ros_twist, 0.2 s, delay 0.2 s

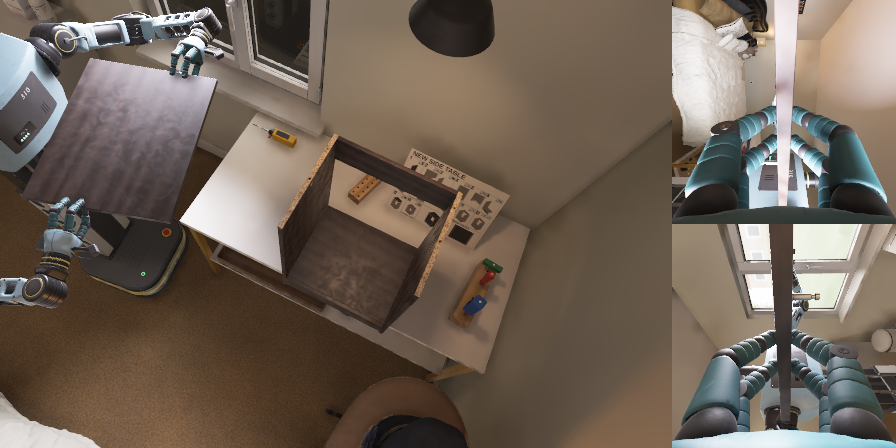R 409 -212 1410, -27 96 1, 0 1 -100, 7, tips 18 -12 130, 19 12 130, -19 12 131, -19 -11 131. L 452 259 1413, 9 -100 -1, 0 -1 100, 7, tips 18 12 130, 19 -11 131, -19 -12 131, -19 12 131. Base. Camera 1111 -476 2448, -6 40 -91, 94 33 8

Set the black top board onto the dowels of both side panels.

right_twist: {linear: {x: 0.007, y: 0.029, z: 0.002}, angular: {x: -0.02, y: 0.00, z: 0.00}}
right_gripper: {position: 0.000}
right_thumb: {thumb_x: 0.000, thumb_y: 0.000, thumb_z: 0.000}
right_index: {index_x: 0.000, index_y: 0.000, index_z: 0.000}
right_middle: {middle_x: 0.000, middle_y: 0.000, middle_z: 0.000}
right_ring: {ring_x: 0.000, ring_y: 0.000, ring_z: 0.000}
left_twist: {linear: {x: 0.006, y: 0.029, z: -0.009}, angular: {x: -0.02, y: 0.01, z: -0.01}}
left_gripper: {position: 0.000}
left_thumb: {thumb_x: 0.000, thumb_y: 0.000, thumb_z: 0.000}
left_index: {index_x: 0.000, index_y: 0.000, index_z: 0.000}
left_middle: {middle_x: 0.000, middle_y: 0.000, middle_z: 0.000}
left_ring: {ring_x: 0.000, ring_y: 0.000, ring_z: 0.000}
cmd_vel: {linear: {x: 0.013, y: -0.040}, angular: {z: 0.11}}
